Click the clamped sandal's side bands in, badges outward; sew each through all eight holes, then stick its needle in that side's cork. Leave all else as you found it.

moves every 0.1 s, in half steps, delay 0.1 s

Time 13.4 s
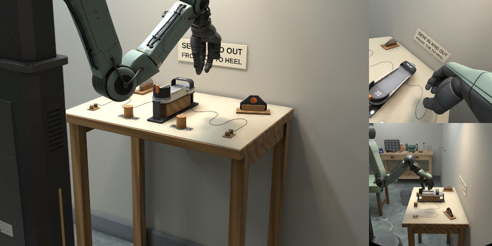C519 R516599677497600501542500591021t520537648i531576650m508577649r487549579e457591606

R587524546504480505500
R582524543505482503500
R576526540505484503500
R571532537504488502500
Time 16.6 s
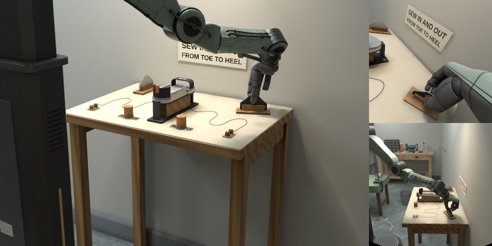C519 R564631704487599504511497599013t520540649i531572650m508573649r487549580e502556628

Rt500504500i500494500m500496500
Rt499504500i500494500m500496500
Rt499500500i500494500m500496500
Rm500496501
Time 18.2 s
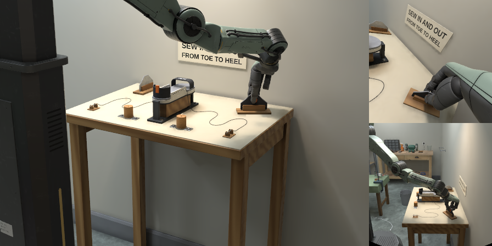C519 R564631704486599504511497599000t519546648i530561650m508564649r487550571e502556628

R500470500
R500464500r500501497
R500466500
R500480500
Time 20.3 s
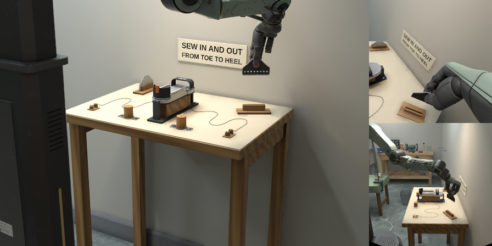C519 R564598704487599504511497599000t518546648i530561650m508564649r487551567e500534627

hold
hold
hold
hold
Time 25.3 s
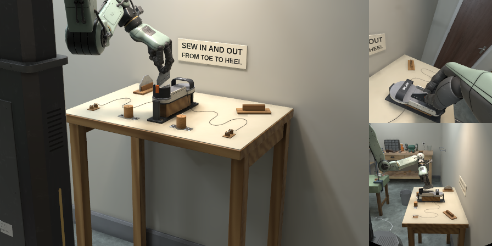C519 R484604698519596522584496446000t519546649i530561650m507564649r486552567e435563614

hold
hold
hold
hold
R506504497505500507500
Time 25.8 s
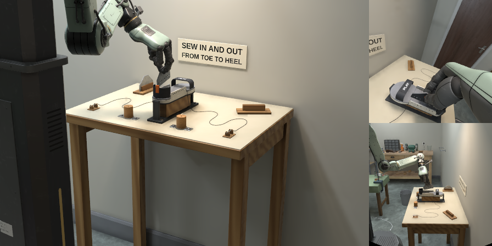C519 R484604698519596522584496445000t519546649i530561650m507564649r486552567e435563614

R510510494507500516500
R511514492507500516500
R508514493506500510500
R502516496
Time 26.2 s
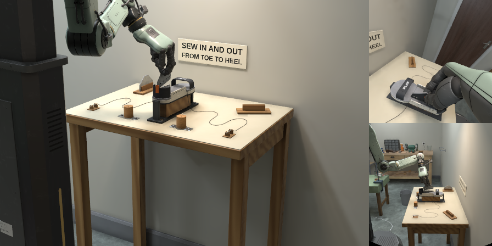C519 R486605698512596525584504445000t519546649i530561650m507564649r486552567e436564612

R497514501
R496510503500500500500
R495508504
R496510503
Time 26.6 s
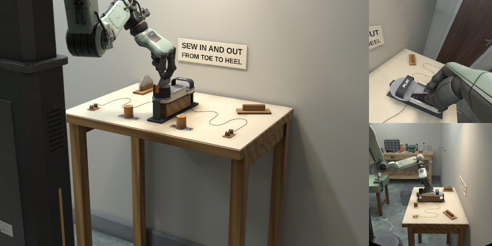C519 R486608697509596527583507445000t519546649i530561650m507564649r486552567e436564611

R497512501
R497512501498500499500
R496514500496500495500
hold
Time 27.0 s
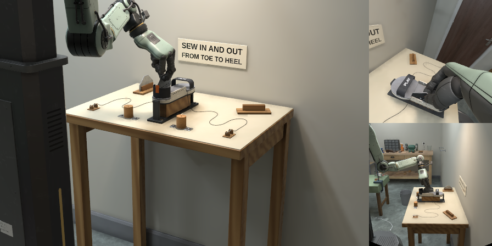C519 R485610698509596527583507445000t519546649i531562650m507564649r486552567e436564612

Rt502518493i498490496
hold
hold
hold
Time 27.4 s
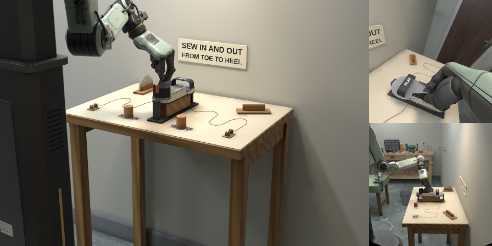C519 R485611698512596526584505445000t520546648i532562650m507564649r486552567e436564613

hold
hold
R500504496499502506500
R502500496499504511500
R504496500500504512500
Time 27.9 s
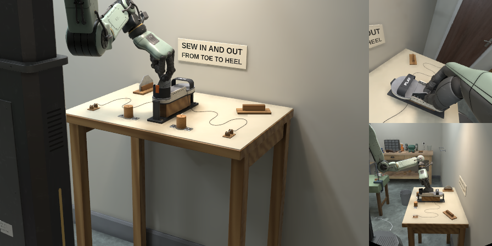C519 R485611698511596526583505445000t520546648i532561650m507564649r486552567e436563613

R506492501500504512500
R504494500500502509500
hold
hold
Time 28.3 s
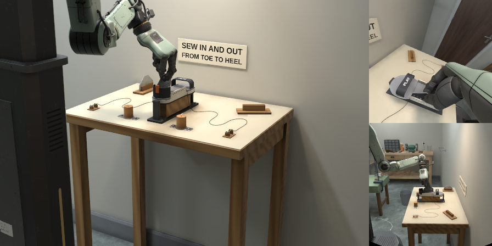C519 R486610698503597525581513443000t519546648i532561650m507564649r486552567e438563615

hold
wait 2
R503500504495500504500
R504500505491500509500
R503504504492500507500
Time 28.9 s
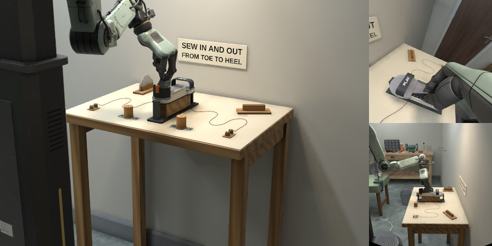C519 R486610698501597524581513442000t519546648i532561650m507564649r486552567e438562616

R501508503
R497510501498500499500
R496508500497500496500
R497504501497500496500
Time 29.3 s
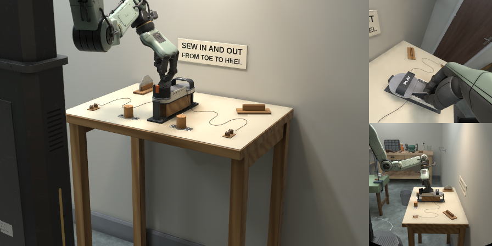C519 R486611699499598520580513442000t519546648i532561650m507564649r486552567e439562619

R499502502
hold
hold
R496500503497500494500t502521492i496488495m500491496
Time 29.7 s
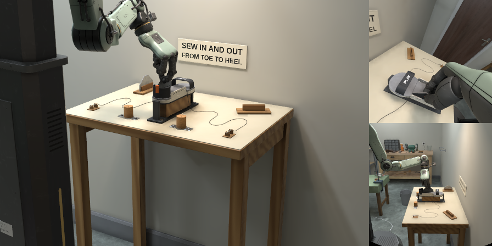C519 R486612699501598518581510442000t519546648i532561650m507564649r486552567e439561619

R494502503492500489500t503528488i495485494m500488494
R493506505494500490500t503529487i495484493m499487493
R495508504497500494500t504530487i495483493
R497512501
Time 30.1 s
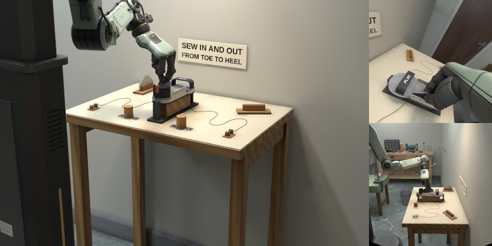C519 R485612699507599515581503441000t519547648i531561650m508564649r486552567e438561621

R499518497
R499522497i498482492
R497524496
R498524499
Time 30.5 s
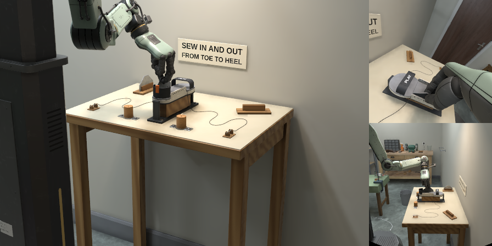C519 R485613699508599515581502441000t518546648i530561650m506564649r486552567e438561621

Ri491486494m500487494
hold
hold
R498514499t505530487i494484493
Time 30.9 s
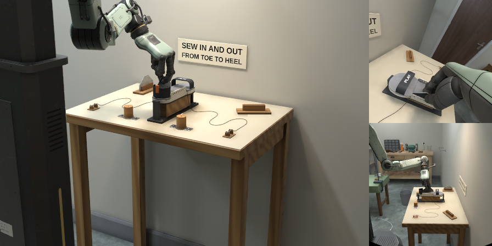C519 R485613699508599515581502441000t519546648i533560650m507564649r486552567e438561621

R498508499
R500502500
R498496499
R498496499500500500500
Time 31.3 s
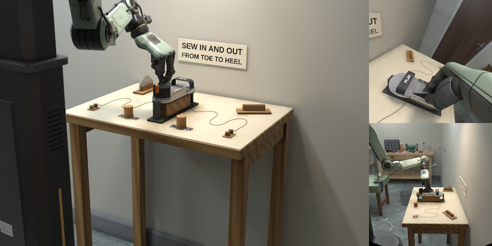C519 R485613699508599514581502441000t518547648i532561651m507564649r486552567e438561621

hold
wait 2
R500500500t504523491i495487495m500489495
Rt501508497i498496498m500496498
Rt500499500i501500500m500501500
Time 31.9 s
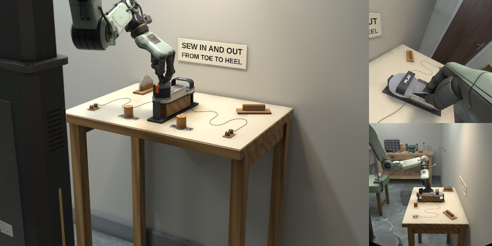C519 R485613699508599514581502441000t518546648i531561651m507564650r486552567e438561621

Ri501500500
Rt500499500i500501500m500501500
Ri500502500
Rt500498500i501506501m500503500
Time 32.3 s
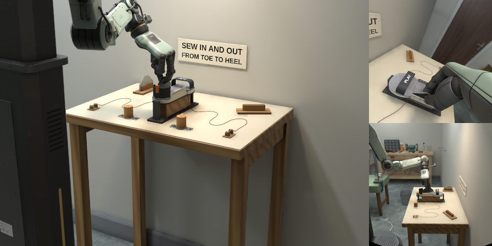C519 R485613699508599514581502441001t518544648i532563651m507566650r486552567e438561621

Rt501494500i500508500m500507500r500498503
Rt501491500i499512500m500511500r501497507
Rt501494500i499511500m501507500r501497508
Rt501498500i499504499m501503500r501498507
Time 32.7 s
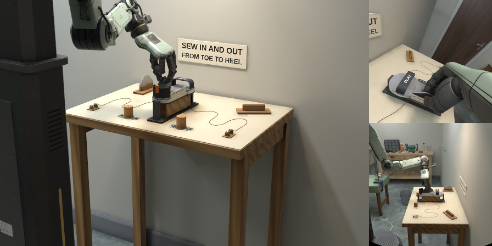C519 R485613699508599514581502441017t519537648i532573651m507575650r486549572e438561621

Ri499500499r500500505
Rr500500504
hold
hold
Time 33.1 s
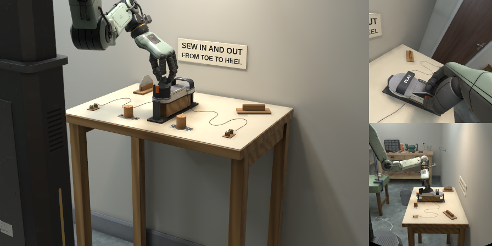C519 R485613699508599514581502441020t519537648i531575650m508576650r487548579e438561621

R500478500t500499500i500501500m500501500
R500454500
R500444500
R498450499
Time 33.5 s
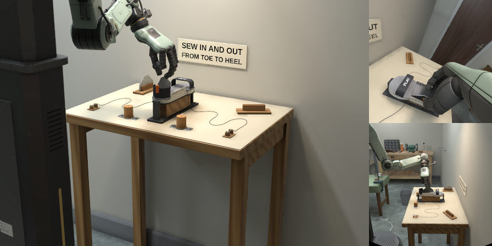C519 R485608699508599514581502441021t519536648i531576650m508576650r487548580e438561621

R500470500
hold
hold
hold
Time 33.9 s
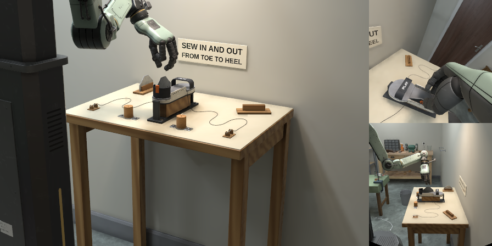C519 R485601699508599514581502441021t519536648i531576650m508577650r487548580e438560622

hold
R500498500
Re501514503
Re500526504
Re501528507
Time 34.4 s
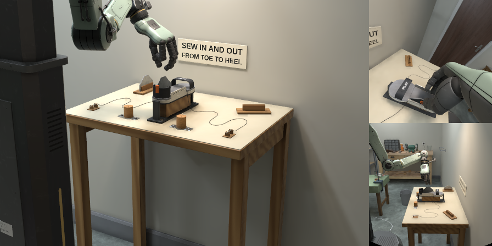C519 R485601699508599514581502441021t519536648i531576650m508577650r487548580e438561623

Re501524507
R500500500
Re499510502
hold
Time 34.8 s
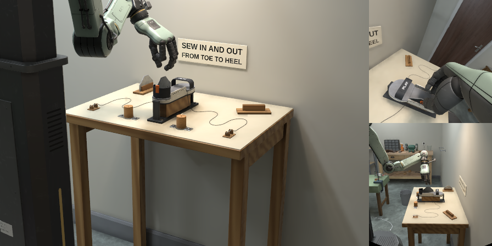C519 R485601699508599514581502441021t519536648i531576650m508577650r487548580e438567624

hold
hold
R500502500
hold
R497498505498488499500
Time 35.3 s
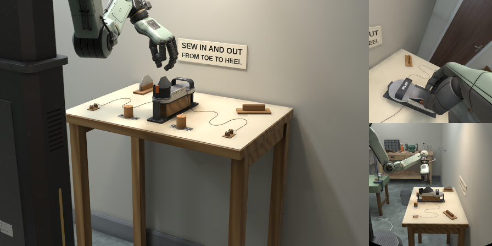C519 R485601699508599514581502441021t519536648i531576650m508577650r487548580e438567624

R494496511498472499500
R491496511497466501500
R491494511497464501500
R493494512498464499500
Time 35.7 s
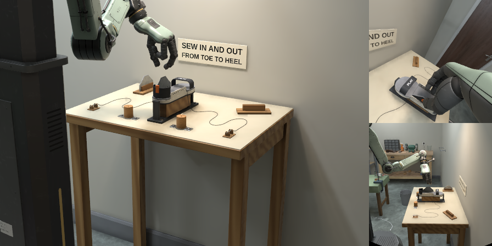C519 R483600701505599514591501459021t519536648i531576650m508577650r487548580e437568622

R492496514498464499500
R492496514497462501500
R492496514497462501500
R492494514498464499500
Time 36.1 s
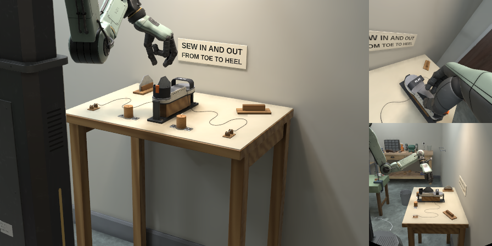C519 R481599704501599512599500487021t519536648i531576650m508577650r487548580e436570617

R492494514498464499500
R493492517498464499500
R491492520498464499500
R490492522498464499500
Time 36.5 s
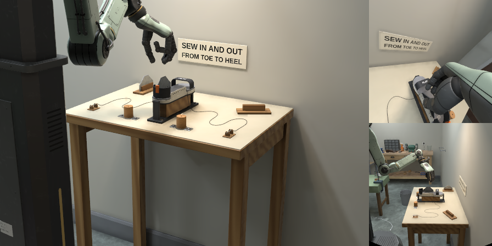C519 R480597708499599510599500515021t519536648i531576650m508577650r487548580e436571614

R490492522498464499500
R489490524498462499500
R490488526498462499500
R492488527501464498500
